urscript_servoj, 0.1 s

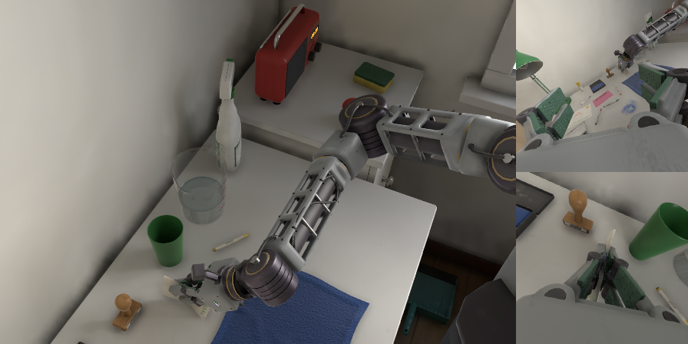R joints 25 61 -45 115 11 -82 -94, 590 -415 49, 58 -47 -66, -62 -78 1, 2. L joints -8 35 -6 140 81 -45 134, 447 63 252, 45 -89 -12, -89 -43 -16, 112. Torso joints 264. Camera 654 142 1013, -24 -62 -74, -94 34 2
servoj([0.4396, 1.0715, -0.7777, 2.0088, 0.1940, -1.4300, -1.6420]) # right
rq_move(251) # right
servoj([-0.1402, 0.6104, -0.1059, 2.4363, 1.4195, -0.7892, 2.3435]) # left
rq_move(0) # left
set_torso([0.264])

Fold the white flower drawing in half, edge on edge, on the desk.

servoj([0.4408, 1.0698, -0.7777, 2.0044, 0.1961, -1.4279, -1.6442]) # right
rq_move(245) # right
